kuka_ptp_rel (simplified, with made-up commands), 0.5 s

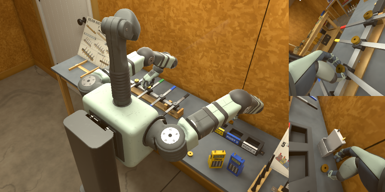R joints 106 17 8 60 -24 -25 -40, 645 -197 64, -6 8 -99, 76 65 1, 35, tips 12 15 104, 20 63 105, 6 63 105, -9 34 55. L joints 103 -6 -2 51 68 -83 99, 498 282 93, -1 1 -100, 94 -33 -1, 27, tips 13 -19 105, 20 -59 105, 5 -59 105, -9 -34 55. Torso joints 781. Base. Camera -374 -527 1031, 55 53 -65, 69 -73 -2

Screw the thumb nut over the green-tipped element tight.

R: PTP_REL {A1 -0.04, A2 -0.03, A3 0.03, A4 -0.09, A5 0.02, A6 -0.05, A7 0.03}
R: GRIP(35.0)
L: PTP_REL {A1 -0.28, A2 -0.12, A3 -0.67, A4 -0.53, A5 -0.36, A6 -1.10, A7 0.74}
L: GRIP(5.3)
L: SET_thumb({thumb_x 1.1, thumb_y -15.2, thumb_z -4.6})
L: SET_index({index_x -0.4, index_y 6.5, index_z -1.3})
L: SET_middle({middle_x 0.0, middle_y 6.3, middle_z -2.3})
L: SET_ring({ring_x 0.0, ring_y -0.5, ring_z -2.6})
